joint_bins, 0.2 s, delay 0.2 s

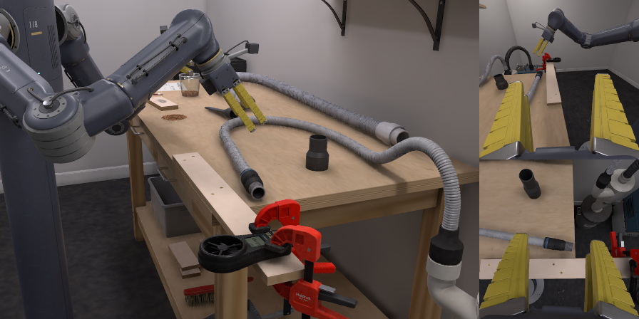R joints 64 43 -49 108 -152 104 1, 683 -229 193, 52 24 -82, 33 -94 -7, 99. L joints 8 30 14 138 -102 85 -47, 407 175 250, 28 -96 -7, -95 -29 11, 110. Camera 733 -1341 478, -6 94 -33, 100 7 0

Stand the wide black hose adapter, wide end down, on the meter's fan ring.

143 109 105 101 132 120 137 212 128 128 128 128 128 128 128 255
